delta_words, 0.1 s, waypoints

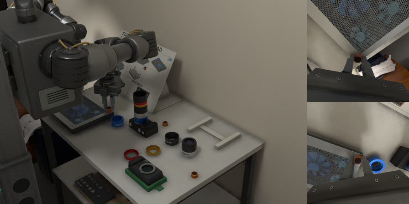R -223 873 1474, -1 100 1, 96 1 -27, 24. L -395 875 1679, 0 100 0, -97 0 23, 23. Base. Camera 929, -1 50 87, 100 3 0

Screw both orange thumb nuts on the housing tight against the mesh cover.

R up 1 ccw 41 open 7 L right 1 ccw 41 open 7 B501500500
